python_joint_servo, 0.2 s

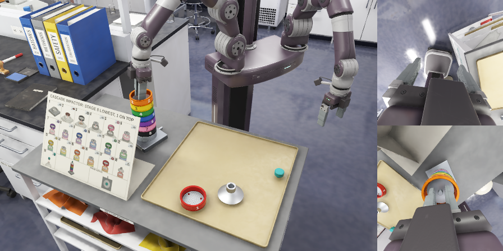R joints 91 15 17 100 0 38 1, 56 -607 230, 0 -17 -99, -100 2 0, 26. L joints -21 30 27 87 0 35 21, 449 35 107, 0 0 -100, 0 -100 0, 94. Torso joints 714. Base. Camera 1050 -918 877, -70 36 -62, 49 87 -4
right.servo_j([1.580, 0.263, 0.298, 1.744, -0.004, 0.668, 0.011])
right.gripper.move(0.026)
left.servo_j([-0.374, 0.531, 0.467, 1.526, 0.000, 0.619, 0.374])
left.gripper.move(0.094)
torso.move(0.714)
base.move(0.000, 0.000, 0.000)

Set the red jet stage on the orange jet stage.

right.servo_j([1.576, 0.238, 0.266, 1.728, -0.004, 0.741, 0.016])
left.servo_j([-0.374, 0.531, 0.467, 1.526, 0.001, 0.619, 0.373])
